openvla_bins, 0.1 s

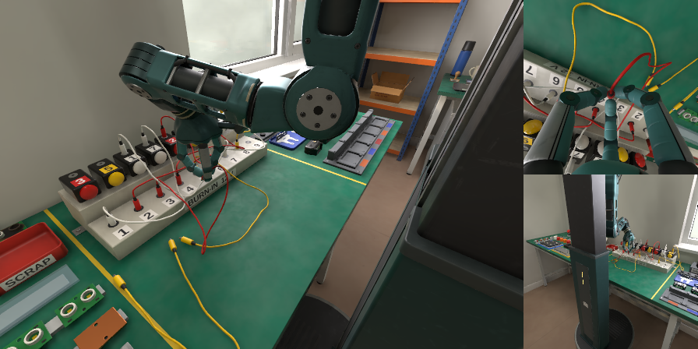R -130 -6 551, 0 80 60, -62 47 -63, 11, tips 0 -14 152, 13 7 152, -11 7 151. Base. Camera 442, 2 -82 -58

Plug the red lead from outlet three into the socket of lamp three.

123 125 121 129 120 125 0 128 128 128 128 128 128 129 128 127 128 128 128
